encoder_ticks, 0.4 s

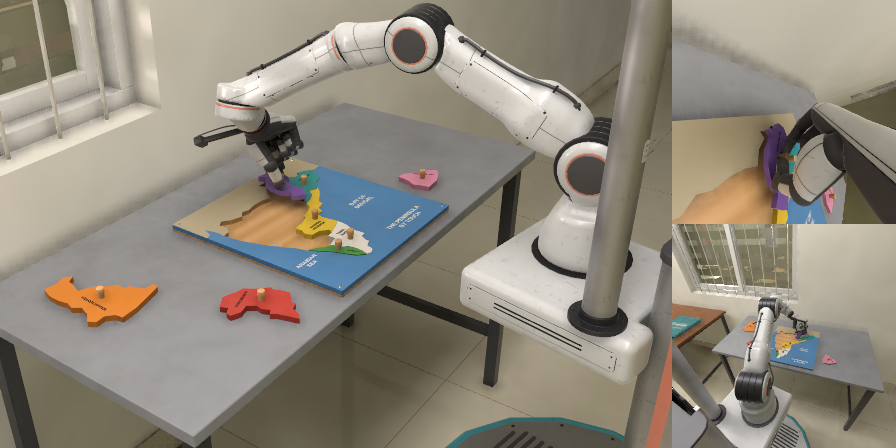R joints -19 56 64 -71 79 56, 765 78 44, -23 -29 -93, 73 -68 3, 1, tips 24 50 154, 26 80 156, 9 64 89, -14 61 79, -31 59 72. Torso joints 470. Base. Camera -513 1162 870, 62 -61 -49, -70 -71 -1
1829,2685,2780,1243,2946,2684,1,24,50,154,26,80,156,9,64,89,-14,61,79,-31,59,72,470,0,0,2048

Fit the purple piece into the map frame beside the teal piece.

1826,2690,2776,1231,2951,2687,0,25,56,151,27,73,153,9,64,89,-14,61,80,-30,59,73,470,0,0,2048
